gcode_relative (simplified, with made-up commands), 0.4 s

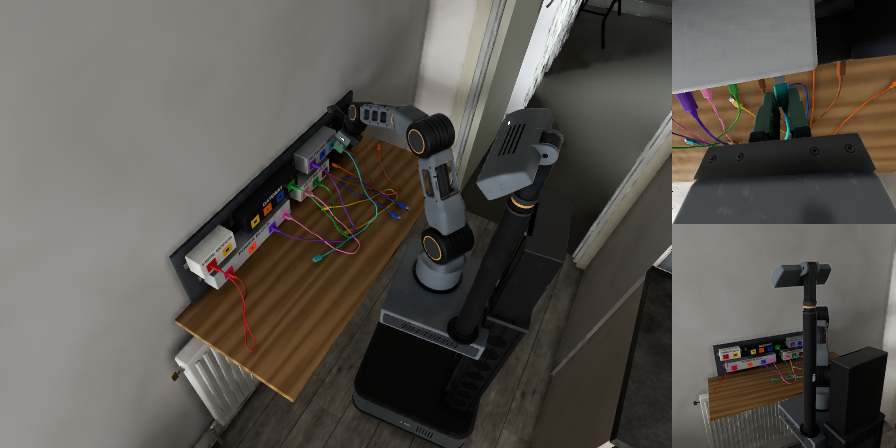R 518 -281 1078, 42 -6 -91, -15 -99 0, 15. Base. Camera 33 859 2099, 26 -59 -76, -91 -40 0

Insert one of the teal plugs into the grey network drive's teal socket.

G91 G1 X9.0 Y-0.9 Z-0.4 A-0.2 B-0.6 C0.0 S0.0
